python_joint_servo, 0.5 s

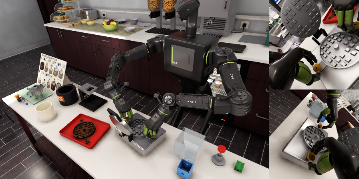R joints 68 39 -78 84 102 -59 -51, 502 -104 888, 1 1 -100, 6 100 1, 32, tips 14 24 124, 24 70 125, 6 70 125, -10 40 66, -21 38 59. L joints 76 41 -94 110 41 -63 66, 498 104 892, 0 1 -100, -97 26 1, 32, tips 15 -23 124, 24 -70 125, 6 -70 125, -10 -39 63, -22 -40 57. Torso joints 443. Base. Camera 991 568 1626, -54 -64 -54, -72 69 -8
right.servo_j([1.192, 0.673, -1.367, 1.465, 1.773, -1.035, -0.889])
right.gripper.move(0.032)
right.move_thumb(0.014, 0.024, 0.124)
right.move_index(0.024, 0.070, 0.125)
right.move_middle(0.006, 0.070, 0.125)
right.move_ring(-0.010, 0.040, 0.066)
right.move_little(-0.021, 0.038, 0.059)
left.servo_j([1.320, 0.709, -1.637, 1.919, 0.721, -1.108, 1.154])
left.gripper.move(0.032)
left.move_thumb(0.015, -0.023, 0.124)
left.move_index(0.024, -0.070, 0.125)
left.move_middle(0.006, -0.070, 0.125)
left.move_ring(-0.010, -0.039, 0.063)
left.move_little(-0.022, -0.040, 0.057)
torso.move(0.443)
base.move(0.000, 0.000, 0.000)

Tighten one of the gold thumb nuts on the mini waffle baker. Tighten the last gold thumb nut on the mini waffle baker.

right.servo_j([1.278, 0.331, -1.397, 0.924, 1.927, -1.653, -1.885])
right.gripper.move(0.022)
right.move_thumb(0.015, 0.028, 0.124)
right.move_index(0.024, 0.065, 0.125)
right.move_middle(0.006, 0.065, 0.125)
right.move_little(-0.021, 0.039, 0.059)
left.servo_j([1.237, 0.406, -1.542, 1.758, 0.657, -1.819, 1.975])
left.gripper.move(0.025)
left.move_thumb(0.015, -0.027, 0.124)
left.move_index(0.024, -0.067, 0.125)
left.move_middle(0.006, -0.067, 0.125)
left.move_ring(-0.010, -0.040, 0.065)
left.move_little(-0.021, -0.039, 0.059)
torso.move(0.442)
